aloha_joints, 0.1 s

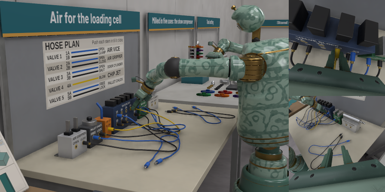R joints 128 100 -105 102 -77 86 -79, 432 -440 268, 44 63 -64, 82 -58 -1, 28. L joints 101 15 -108 72 -137 68 53, 687 83 98, 57 1 -82, 1 -100 0, 14. Torso joints 275. Base. Camera -96 1745 532, 39 -90 -20, -92 -40 0
[1.760, 0.262, -1.884, 1.261, -2.387, 1.181, 0.925, 0.13, 2.242, 1.753, -1.828, 1.787, -1.351, 1.510, -1.374, 0.26, 0.275, 0.000, 0.000, 0.000]

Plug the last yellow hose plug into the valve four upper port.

[1.749, 0.253, -1.880, 1.226, -2.400, 1.154, 0.923, 0.05, 2.240, 1.746, -1.833, 1.780, -1.347, 1.505, -1.376, 0.26, 0.275, 0.000, 0.000, 0.000]
